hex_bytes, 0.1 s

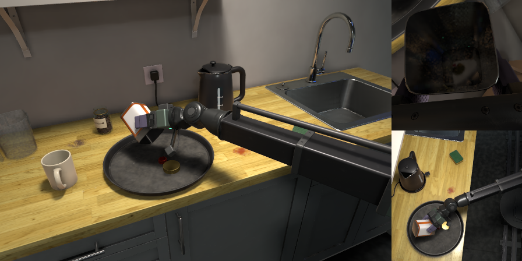R -168 423 770, -88 31 36, -47 -48 -74, 75. Base. Camera 552, -2 51 86, 100 3 0

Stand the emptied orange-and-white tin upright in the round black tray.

80680780B7FA806931437800800800
